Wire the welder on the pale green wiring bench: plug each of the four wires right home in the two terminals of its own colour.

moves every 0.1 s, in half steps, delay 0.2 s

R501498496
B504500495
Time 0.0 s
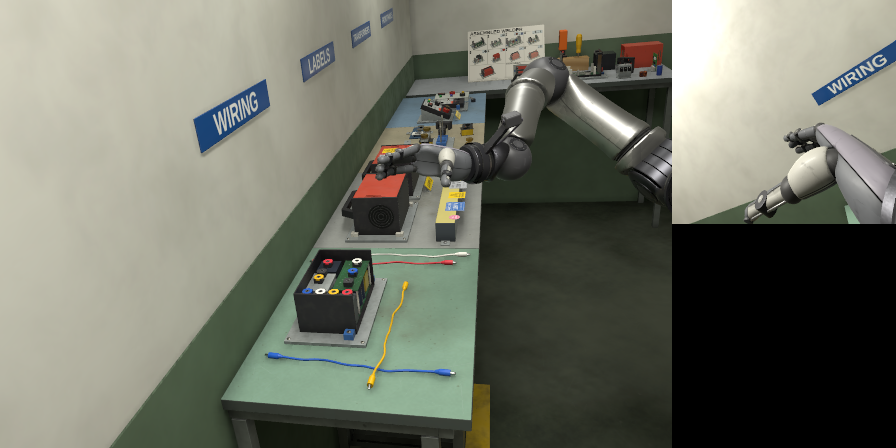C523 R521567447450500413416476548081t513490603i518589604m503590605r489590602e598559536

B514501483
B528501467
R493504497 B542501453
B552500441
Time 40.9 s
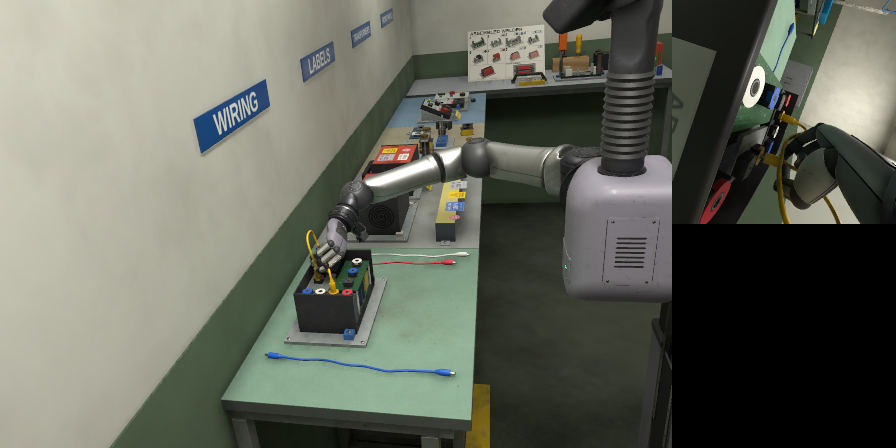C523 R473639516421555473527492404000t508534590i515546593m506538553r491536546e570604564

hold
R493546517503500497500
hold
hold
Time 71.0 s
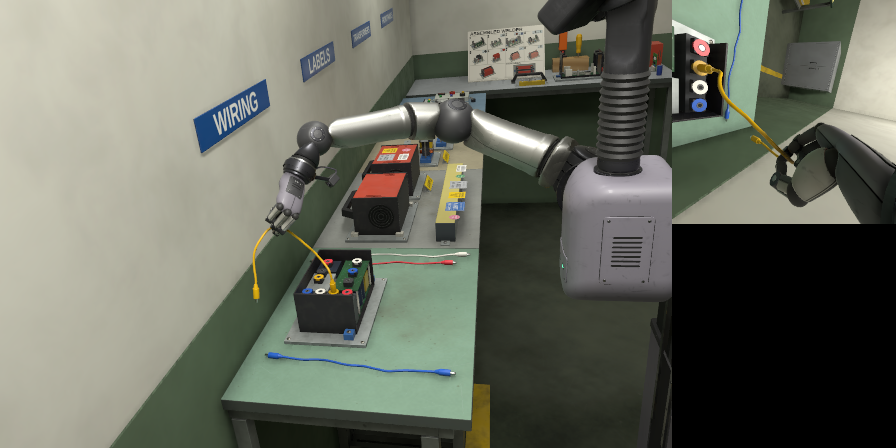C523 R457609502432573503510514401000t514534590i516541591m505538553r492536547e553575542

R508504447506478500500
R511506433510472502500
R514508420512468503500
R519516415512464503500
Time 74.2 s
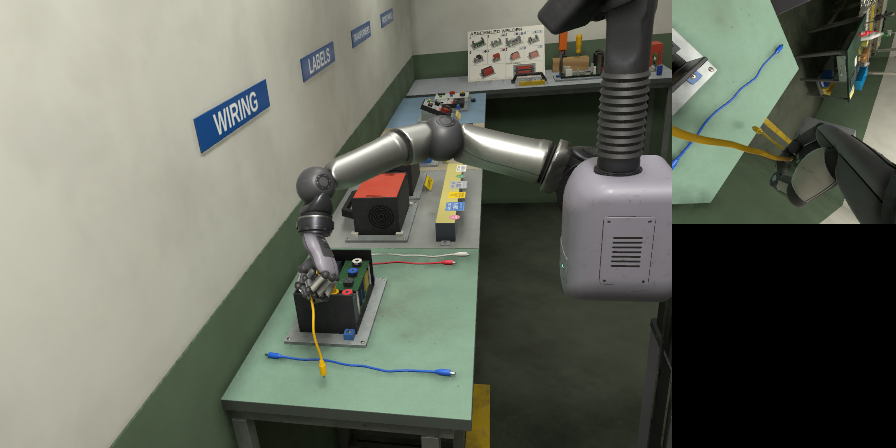C523 R472627466439576480564534431000t514534590i516541591m505538553r492536547e545579528

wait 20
R508500497
R517502494502498501500
R530506490
R542508486503496499500
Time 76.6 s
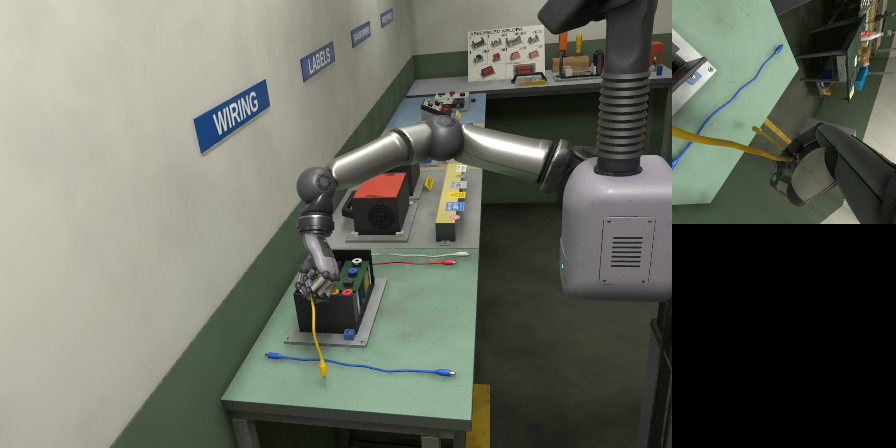C523 R473627466439576480564534431000t514534590i516541591m505538553r492536547e545579528

R554510483503496497500
R562512479503496497500
R566518481504496495500
R568522481504498495500
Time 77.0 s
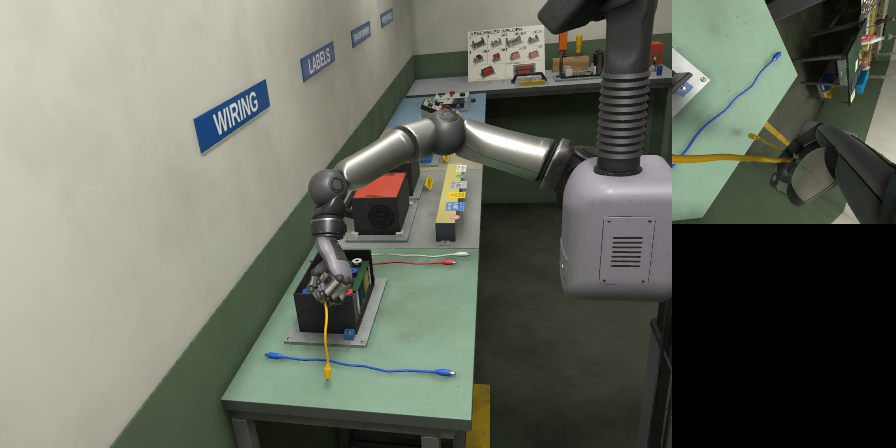C523 R481629463440577480566534433000t514534590i516540591m505538553r492536547e547577531

R566530485503500493500
R563534488504502491500
R554544493503504486500
R541552499502508484500
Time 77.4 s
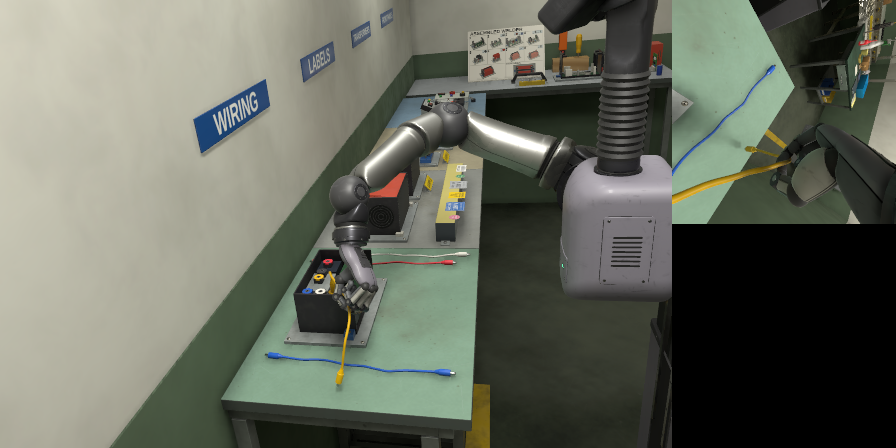C523 R491633461442580481567533434000t514534590i516540591m505538553r492536547e550574534

R517558507500512483500
R494560515498516482500
R475560520498518484500
R465556523496520483500
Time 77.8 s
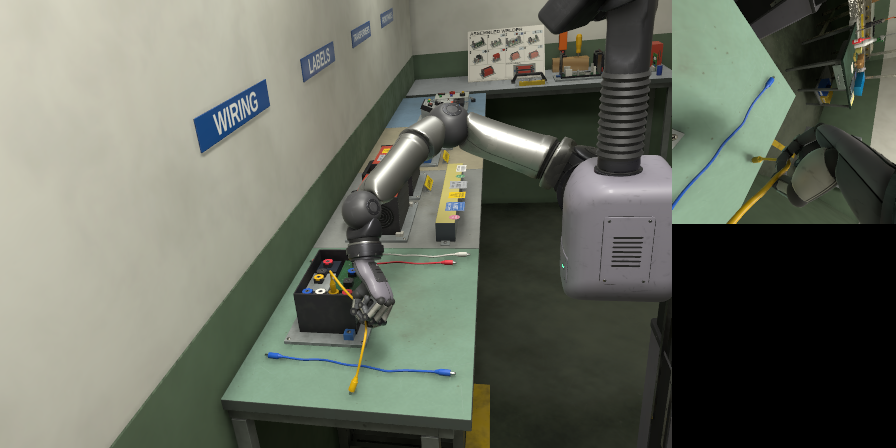C523 R496642462449585485566527430000t514534590i516541591m505538553r492536547e549577535

R463548522497518486500
R465538518496516488500
R471530514497512490500
R479522511498510493500
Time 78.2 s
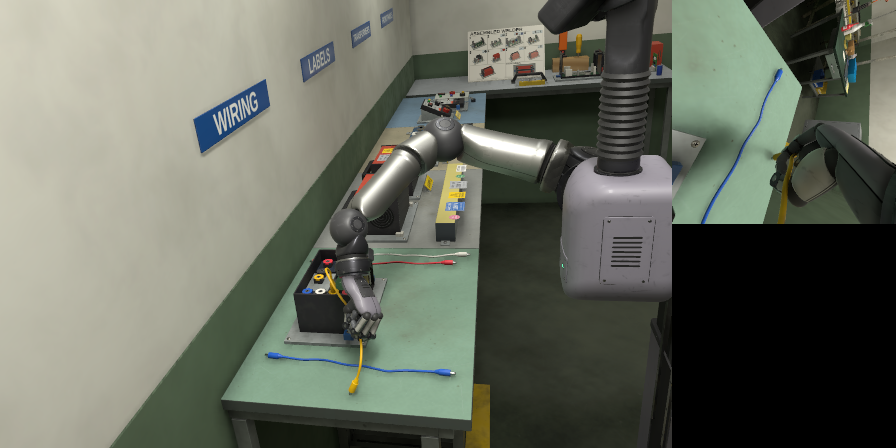C523 R490651466455589488561520423000t514534590i516541591m505538553r492536547e546583533

hold
R495506502
R498500499500502500500
hold
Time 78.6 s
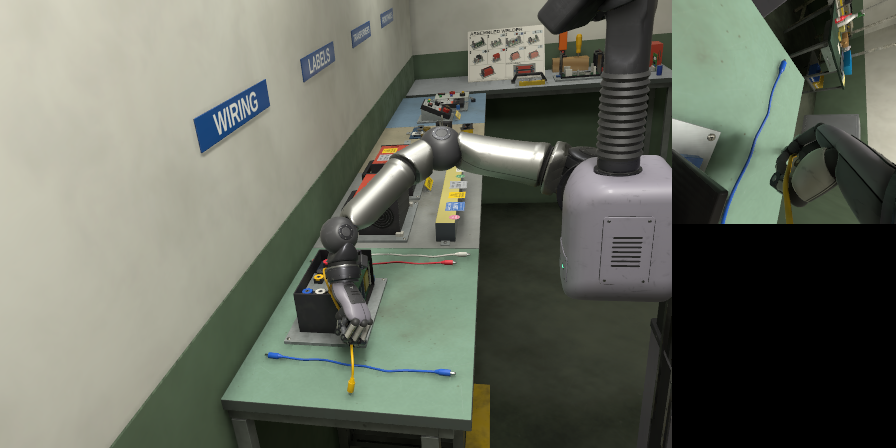C523 R487654468458590489558518421000t514534590i516541591m505538553r492536547e545586533

hold
hold
Rt502505497i501497496m500500502r500500502
Rt501494500i499510500m500499506r500498505
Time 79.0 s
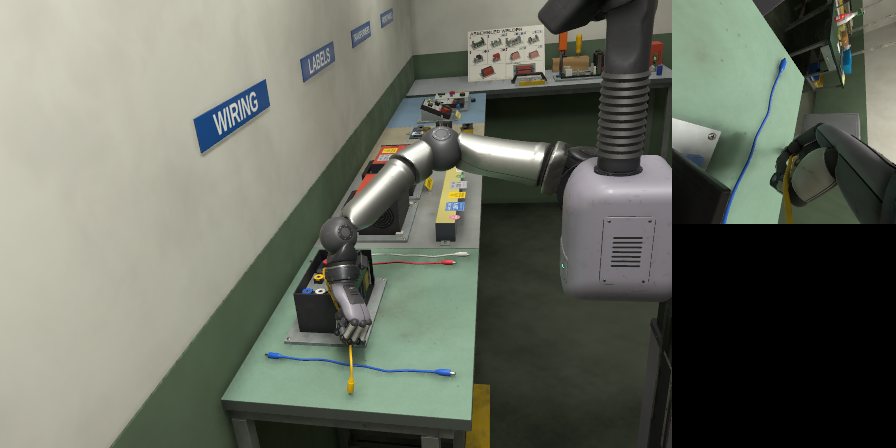C523 R487654468458590489558518420000t514534590i516541591m505538553r492536547e545586532

Rt500485502i497519501r500499506
Rt500485500i497518501m500499507
Rt500488501i498513501m500500507r500499504
Rt500494500i499505500r500499503
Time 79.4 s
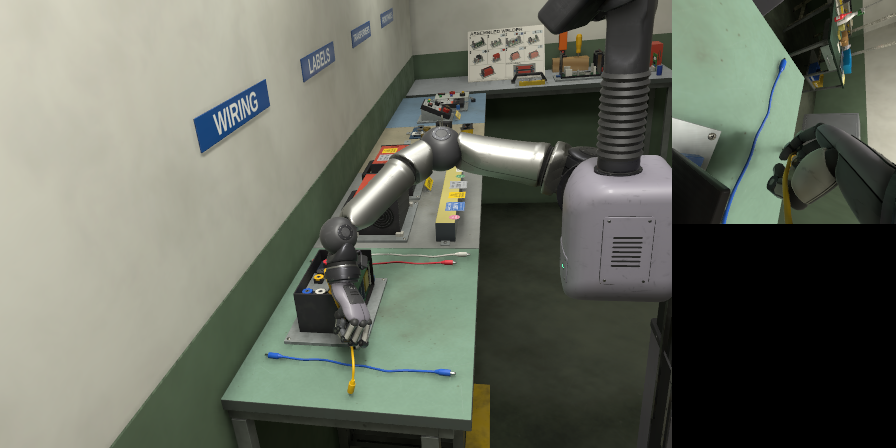C523 R487654468457590489558518420011t514523591i514556592m505536559r492535552e545586533

Rm500501504
hold
hold
Rm500500499
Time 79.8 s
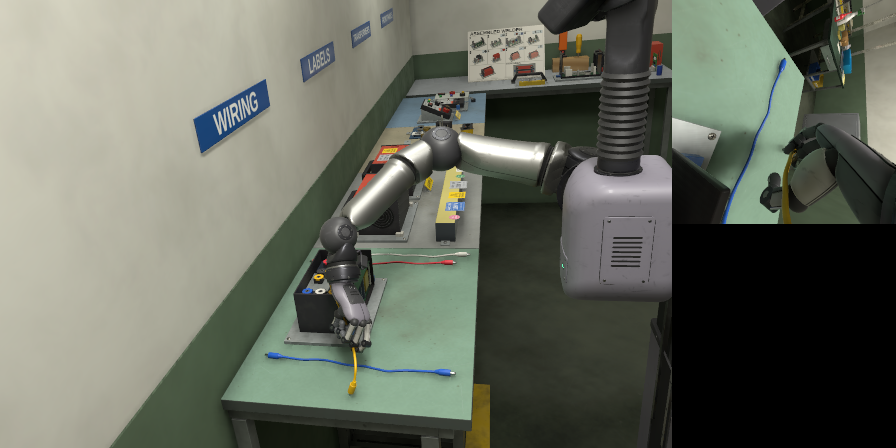C523 R487654468457590489558518420019t514518591i514561592m505537565r492534555e545586533

R503494499
R503482499
R503466499500502500500m500500499
R503448499m500500498
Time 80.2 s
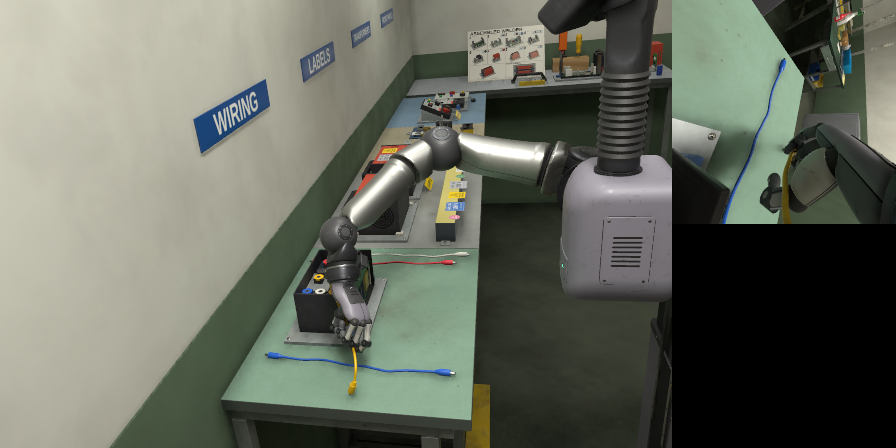C523 R487653468457590489558518420019t514517591i514561592m505537564r492534555e545586533

R507430498498506499500e515468512
R513412494497512501500e523456518
R525416486491524505500e532448528
R540436475485536511500
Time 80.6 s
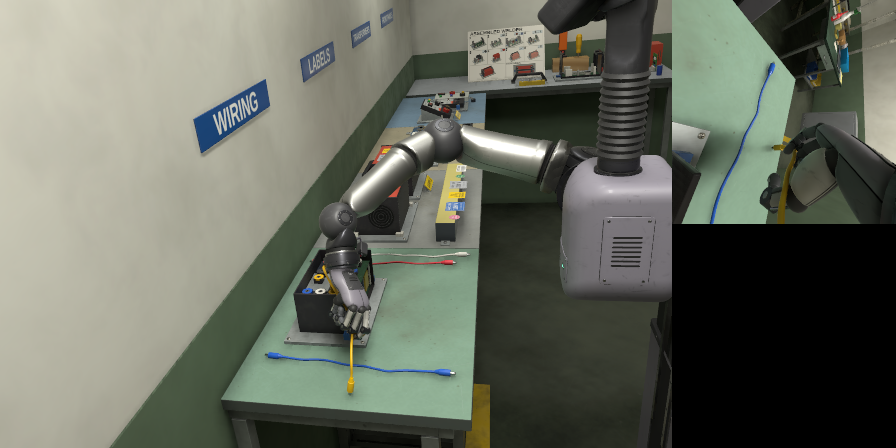C523 R488643468457590490555517418019t514517591i514561592m505537562r492534555e547581534

R553460465481544514500
R559478459480550518500
R557486458480548518500m500499500
R553490463482544519500
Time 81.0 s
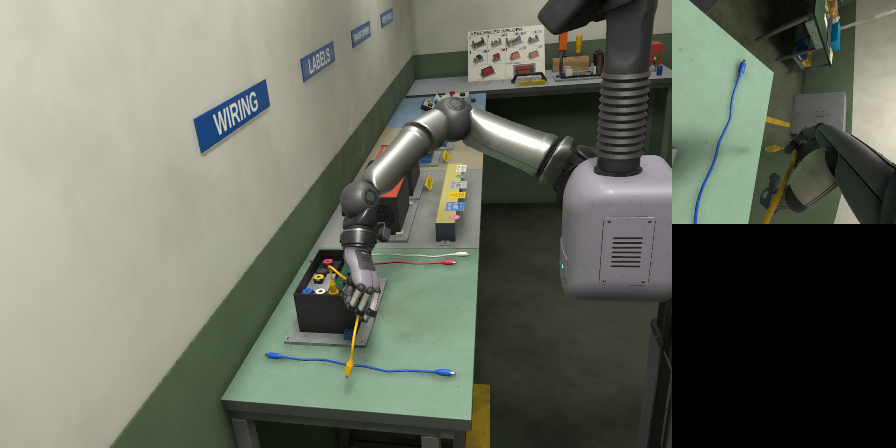C523 R494635463449586493534513407019t514517591i514561592m505537562r492534555e554570538

R545492468485536516500
R536494475489528513500
R523496485493520508500t500501499
R511496494496512505500
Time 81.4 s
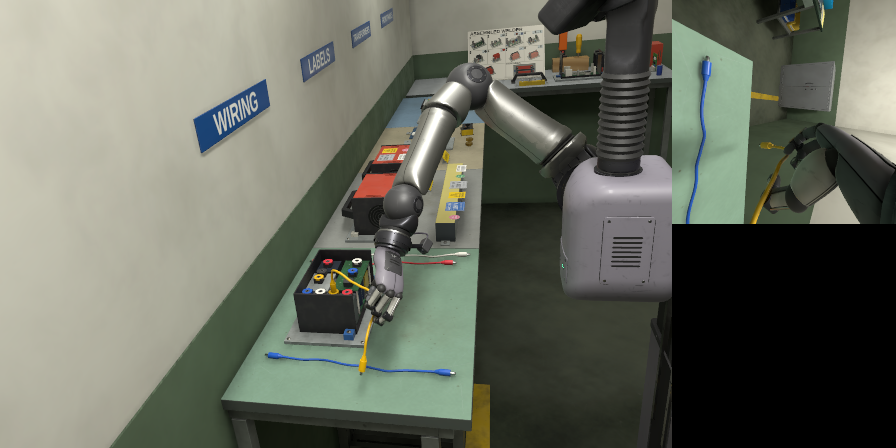C523 R502633458440580498512507401019t514517591i514561592m505536562r492534555e562553529

Rm500501500
hold
hold
R501500498
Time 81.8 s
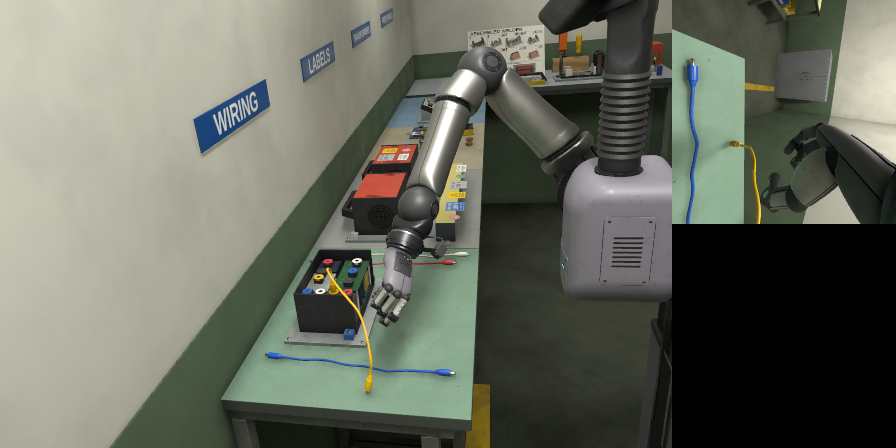C523 R503633458438579500507505400018t514518590i514561592m505537562r492534555e564548523

hold
hold
hold
hold
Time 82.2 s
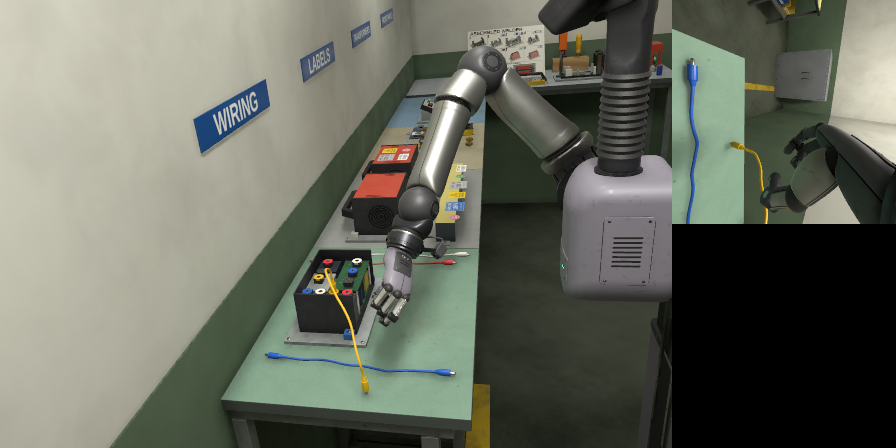C523 R503633457438579500507505400019t514518590i514561592m505537562r492534555e564548523

hold
hold
hold
hold
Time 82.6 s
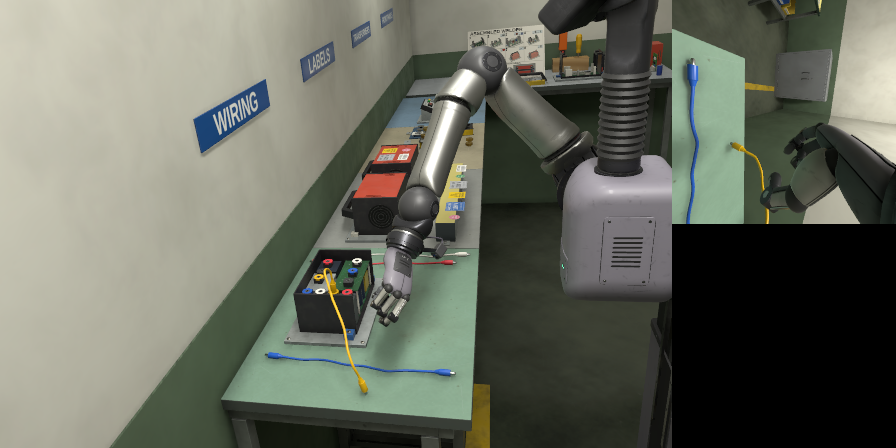C523 R503633457438579500507505400019t514518590i514561592m505537562r492534555e564548523

hold
hold
hold
hold
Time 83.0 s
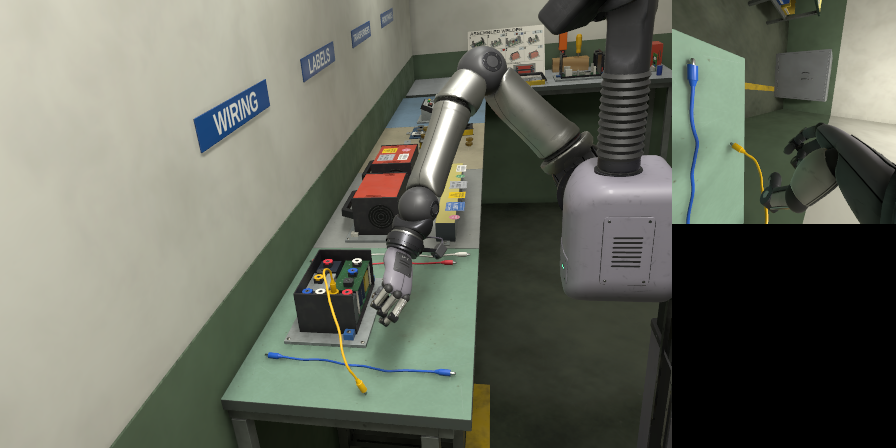C523 R503633457438579500507505400019t514518590i514561592m505537562r492534555e564548523

hold
hold
hold
hold
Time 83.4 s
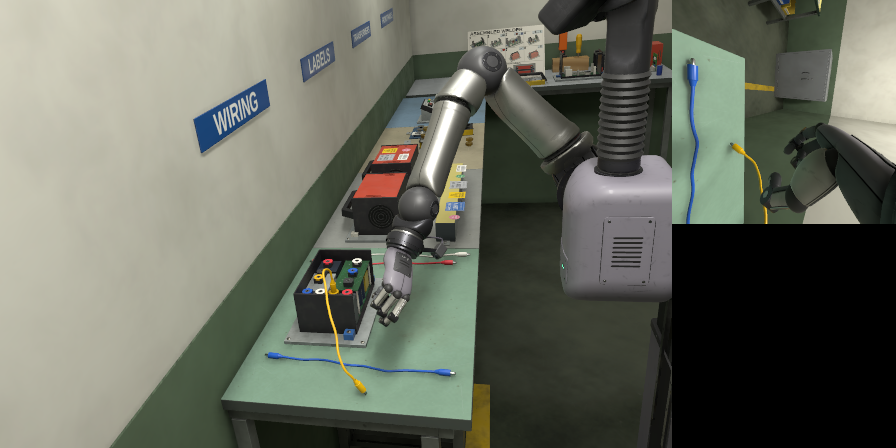C523 R503633457438579500507505400019t514518590i514561592m505537562r492534555e564548523

hold
R507496498499496504500i500499500
R514496497497492507500t500505499i501495498m500500499r500500499
R519508497494484515500t500503500i500497500m500499500r500500501
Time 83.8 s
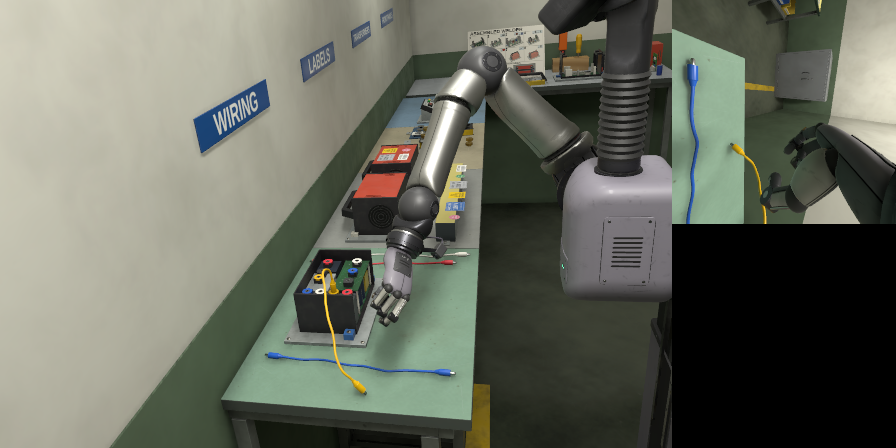C523 R503633457438578500507505400019t514518590i514561592m505537562r492534555e564548523

R524526494489478522500t500504500i500496499m500500499r500500499
R526552493485472533500t501509498i501492497m500500498r500500498
R530570488480470539500t500499500i500498500m500500501r500501500
R527580481480484546500t501505498i501494498m500500499r500500499
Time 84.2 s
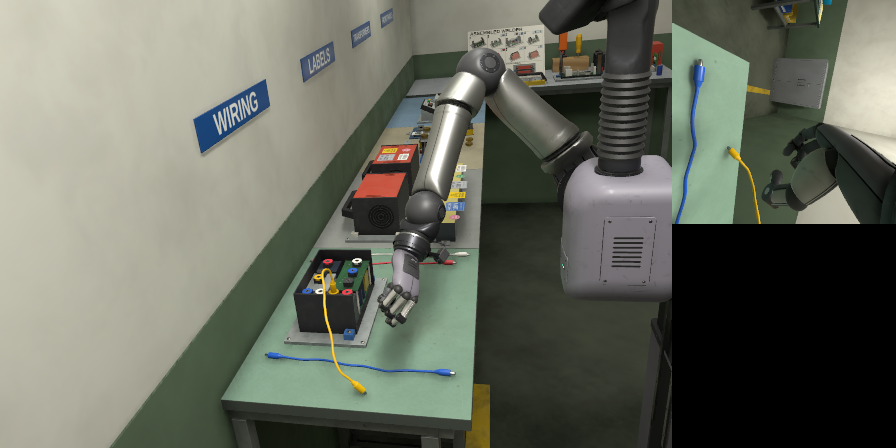C523 R506636457430571489517502402010t514523590i515555590m505537561r492534555e563550526

R520582471483504549500t500496501i499504502m500500502r500500502
R504570467491530544500m500500501e432556389
R490556466500546532500t500496502i499505502r500500501
R478538468510552508500
